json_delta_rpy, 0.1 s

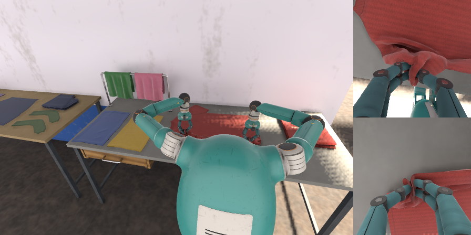R 471 -154 864, -16 0 -99, 0 100 0, 3, tips 0 -10 143, 12 11 145, -12 11 146. L 436 270 904, -17 -2 -98, 16 -99 -1, 1, tips 0 10 144, 12 -9 146, -12 -8 146. Base. Camera -534 40 1683, 80 23 -55, 24 -97 -6

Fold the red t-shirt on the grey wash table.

{"right": {"position": {"x": 3.7, "y": -0.1, "z": -0.9}, "rotation": {"roll": 0.0, "pitch": 1.4, "yaw": 0.0}, "grip": 0.00}, "left": {"position": {"x": 9.8, "y": 0.4, "z": -0.8}, "rotation": {"roll": -0.1, "pitch": 0.5, "yaw": -0.9}, "grip": 0.00}}
